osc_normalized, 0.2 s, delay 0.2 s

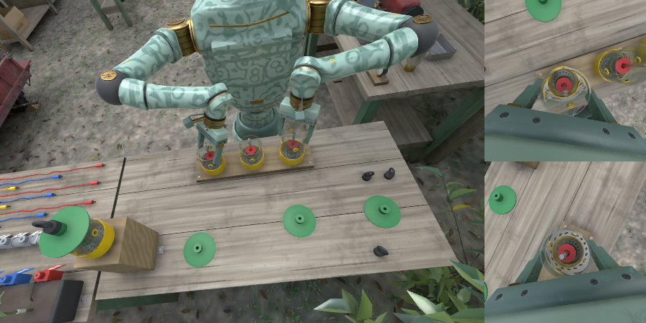R 433 -201 941, 28 -37 -88, -80 -60 0, 82. L 432 100 970, 22 -13 -97, -51 -86 0, 83. Base. Camera 870 -33 1581, -51 -7 -86, 8 99 -12

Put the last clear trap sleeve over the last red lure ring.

[-0.003, 0.000, -0.001, 0.000, 0.000, 0.000, -0.46, 0.000, 0.000, 0.000, 0.000, 0.000, 0.000, -0.45, 0.000, 0.000, 0.000]
